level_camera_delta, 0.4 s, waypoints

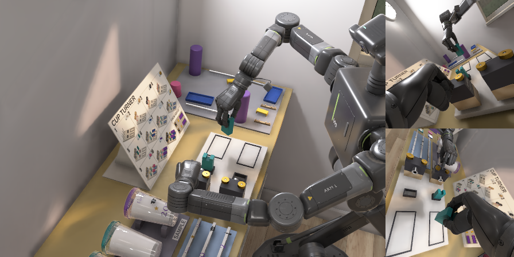R 189 1061 1349, 0 100 1, -76 1 -65, 17, tips 16 30 124, 24 63 125, 5 63 125, -10 43 56, -22 41 51. L 70 1113 1105, 13 84 53, -13 55 -83, 0, tips 21 -44 80, 17 -51 125, 6 -43 75, -10 -40 67, -22 -39 60. Base. Camera 2029, 3 63 77, 100 -6 0

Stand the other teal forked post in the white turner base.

R525533401499463500485t505537481i497480492m500481490r500499500l500500500 L502514501498500499500t500500500i499497500m500500501r500500501l500500501 B500500500
